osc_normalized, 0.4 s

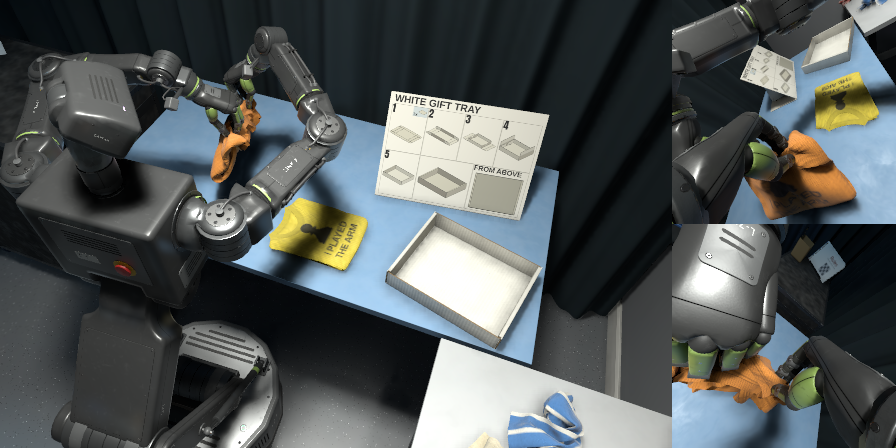R 530 -27 1035, -1 -4 -100, 4 100 -4, 5, tips 16 31 125, 22 51 126, 4 50 126, -13 47 122, -27 49 109. L 410 -44 1036, 4 -8 -100, -37 92 -9, 3, tips 18 -40 123, 19 -59 126, 5 -56 128, -14 -50 123, -28 -49 110. Base. Camera -466 -589 1892, 60 18 -78, 30 -96 1

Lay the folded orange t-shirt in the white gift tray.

[-0.002, -0.012, 0.039, 0.001, 0.000, -0.013, 1.00, 0.000, 0.000, 0.000, 0.000, 0.000, 0.000, 0.000, 0.000, 0.000, 0.000, 0.000, 0.000, 0.000, 0.000, 0.000, -0.004, -0.003, 0.040, -0.009, -0.008, -0.009, 1.00, 0.000, 0.000, 0.000, 0.000, 0.000, 0.000, 0.000, 0.000, 0.000, 0.000, 0.000, 0.000, 0.000, 0.000, 0.000, 0.000, 0.000, 0.000]
